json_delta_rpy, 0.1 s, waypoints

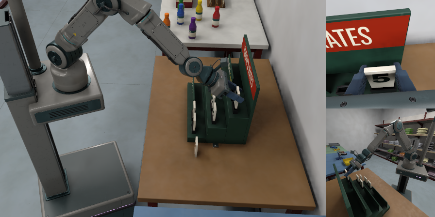R 630 -427 224, 77 -33 -54, -40 -92 0, 45. Base. Camera 38 -1204 1017, 26 69 -68, 94 -35 0

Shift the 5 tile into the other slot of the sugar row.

{"arm": {"position": {"x": -0.3, "y": -1.1, "z": -14.6}, "rotation": {"roll": -0.1, "pitch": 0.1, "yaw": -0.1}, "grip": 0.36}, "base": {"forward": -0.8, "left": 0.0, "turn_left": 0.0}}
